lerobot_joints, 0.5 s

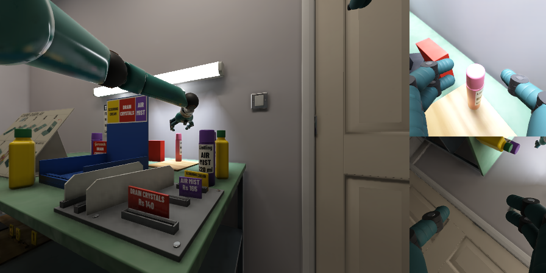R joints 148 81 -84 134 -96 48 -151, 447 -18 314, 59 59 -55, 0 68 74, 73, tips 0 -46 146, 12 44 146, -12 45 147. L joints 116 84 -98 68 -137 68 -3, 668 671 204, 42 80 -43, 89 -46 0, 59, tips 0 39 145, 12 -38 146, -12 -38 146. Torso joints 395. Base. Head 40 0. Camera 165 58 153, 76 65 0, 65 -76 0
{"right_j1.pos": 148.2, "right_j2.pos": 80.5, "right_j3.pos": -84.4, "right_j4.pos": 134.2, "right_j5.pos": -95.8, "right_j6.pos": 47.8, "right_j7.pos": -151.3, "right_grip.pos": 58, "right_thumb_x.pos": 0.0, "right_thumb_y.pos": -45.5, "right_thumb_z.pos": 145.8, "right_index_x.pos": 11.5, "right_index_y.pos": 43.9, "right_index_z.pos": 146.5, "right_middle_x.pos": -11.5, "right_middle_y.pos": 44.7, "right_middle_z.pos": 146.9, "left_j1.pos": 116.3, "left_j2.pos": 84.0, "left_j3.pos": -98.0, "left_j4.pos": 67.6, "left_j5.pos": -136.7, "left_j6.pos": 67.5, "left_j7.pos": -2.8, "left_grip.pos": 47, "left_thumb_x.pos": 0.0, "left_thumb_y.pos": 38.6, "left_thumb_z.pos": 145.3, "left_index_x.pos": 11.5, "left_index_y.pos": -37.9, "left_index_z.pos": 146.4, "left_middle_x.pos": -11.5, "left_middle_y.pos": -37.6, "left_middle_z.pos": 146.1, "t1.pos": 394.6, "forward.pos": 0.0, "left.pos": 0.0, "turn_left.pos": 0.0, "pan.pos": 40.5, "tilt.pos": -0.1}

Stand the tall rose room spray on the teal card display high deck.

{"right_j1.pos": 148.1, "right_j2.pos": 80.6, "right_j3.pos": -84.4, "right_j4.pos": 134.2, "right_j5.pos": -95.8, "right_j6.pos": 47.8, "right_j7.pos": -151.3, "right_grip.pos": 58, "right_thumb_x.pos": 0.0, "right_thumb_y.pos": -46.1, "right_thumb_z.pos": 145.7, "right_index_x.pos": 11.5, "right_index_y.pos": 44.5, "right_index_z.pos": 146.9, "right_middle_x.pos": -11.5, "right_middle_y.pos": 44.1, "right_middle_z.pos": 146.5, "left_j1.pos": 112.9, "left_j2.pos": 82.5, "left_j3.pos": -98.2, "left_j4.pos": 64.7, "left_j5.pos": -137.2, "left_j6.pos": 64.1, "left_j7.pos": -1.0, "left_grip.pos": 47, "left_thumb_x.pos": 0.0, "left_thumb_y.pos": 38.2, "left_thumb_z.pos": 145.3, "left_index_x.pos": 11.5, "left_index_y.pos": -38.2, "left_index_z.pos": 146.5, "left_middle_x.pos": -11.5, "left_middle_y.pos": -37.4, "left_middle_z.pos": 146.2, "t1.pos": 394.6, "forward.pos": 0.0, "left.pos": 0.1, "turn_left.pos": 0.0, "pan.pos": 40.5, "tilt.pos": 0.1}
